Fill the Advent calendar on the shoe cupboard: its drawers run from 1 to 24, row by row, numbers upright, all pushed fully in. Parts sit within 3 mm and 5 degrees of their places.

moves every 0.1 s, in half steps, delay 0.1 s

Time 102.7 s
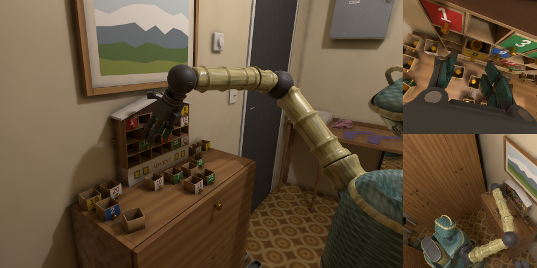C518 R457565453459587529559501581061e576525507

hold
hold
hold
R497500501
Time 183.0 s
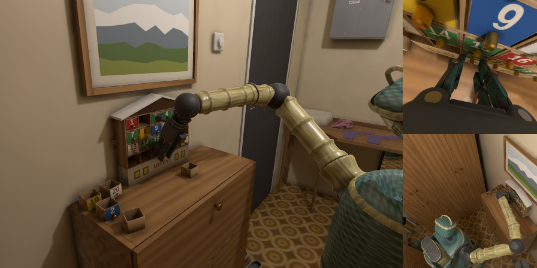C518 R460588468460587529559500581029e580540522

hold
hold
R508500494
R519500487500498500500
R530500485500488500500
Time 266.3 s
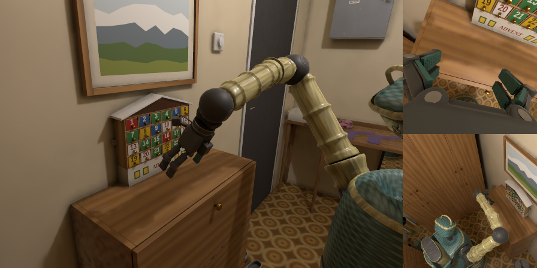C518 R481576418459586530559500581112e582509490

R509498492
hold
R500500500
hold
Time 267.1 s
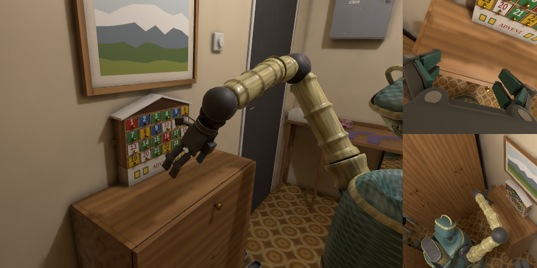C518 R482575416459586529559500581112e583508489

hold
hold
hold
hold
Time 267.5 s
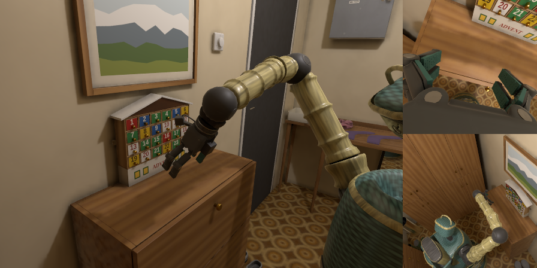C518 R482575416459586529559500581112e583508489

done
